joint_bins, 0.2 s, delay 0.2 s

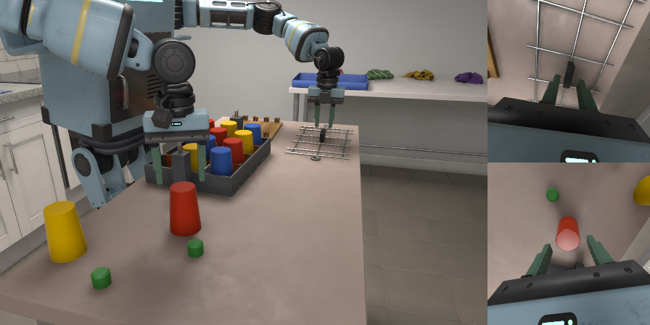R joints 108 56 -119 102 -88 69 -82, 440 -338 115, 0 0 -100, -81 -58 0, 67. L joints 97 36 -116 68 -80 66 -52, 550 311 63, 0 1 -100, 99 13 0, 33. Torso joints 516. Base. Camera 817 -834 386, -41 83 -37, 90 44 -1

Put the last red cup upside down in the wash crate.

122 126 127 125 125 123 128 155 128 128 128 128 128 128 128 76 128 128 128 128
